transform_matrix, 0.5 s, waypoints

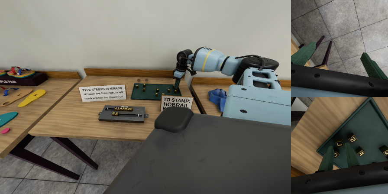R 345 -679 51, 1 -1 -100, -5 100 -1, 27. L 419 285 313, 0 0 -100, 0 100 0, 110. Base. Head -52 41. Camera 165 -66 459, 46 -59 -66, -79 -61 0
right matrix: -0.999 -0.045 0.007 0.345 -0.045 0.999 -0.006 -0.679 -0.007 -0.006 -1.000 0.051; gripper: 0.027
left matrix: -1.000 -0.001 -0.003 0.419 -0.001 1.000 0.002 0.285 0.003 0.002 -1.000 0.313; gripper: 0.110
base: 0.000 0.000 0.000
head: -0.913 0.722

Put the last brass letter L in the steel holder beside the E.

right matrix: -0.999 -0.039 0.007 0.346 -0.039 0.999 -0.006 -0.678 -0.006 -0.006 -1.000 0.031
left matrix: -1.000 -0.001 0.000 0.419 -0.001 1.000 -0.003 0.285 0.000 -0.003 -1.000 0.313
head: -0.911 0.721
